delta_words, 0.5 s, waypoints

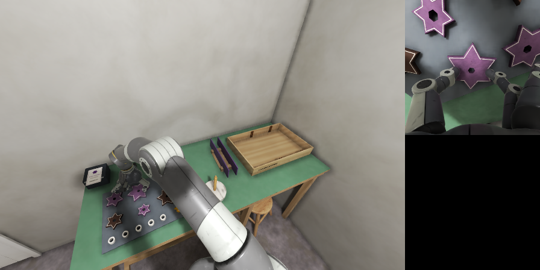R -376 816 512, 0 100 0, -100 0 7, 58, tips 0 -41 176, 30 125 157, 0 40 179, -30 125 157. Base. Camera 854, 0 63 78, 100 0 0

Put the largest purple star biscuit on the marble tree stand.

R right 1 up 35 tipaway 0 close 15t500514497i500486511m500477494r500486511 B500500500
